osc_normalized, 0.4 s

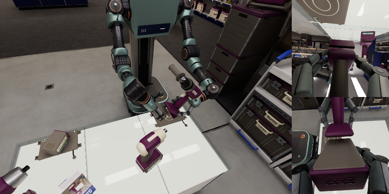R 607 -150 167, -1 56 -83, 100 1 -1, 68, tips 0 -44 145, 12 41 146, -12 41 147. L 603 -40 137, -1 -95 -31, 100 0 -3, 58, tips 0 40 145, 12 -35 147, -12 -35 147. Camera 1021 -396 746, -66 26 -71, 34 94 3

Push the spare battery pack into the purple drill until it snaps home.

[-0.003, 0.085, -0.033, 0.000, 0.000, 0.000, 0.16, 0.000, 0.000, 0.000, 0.000, 0.000, 0.000, 0.000, 0.000, 0.000, 0.000, 0.000, 0.000, 0.000, 0.000, 0.000, 0.31, 0.000, 0.000, 0.000, 0.000, 0.000, 0.000, 0.000, 0.000, 0.000]
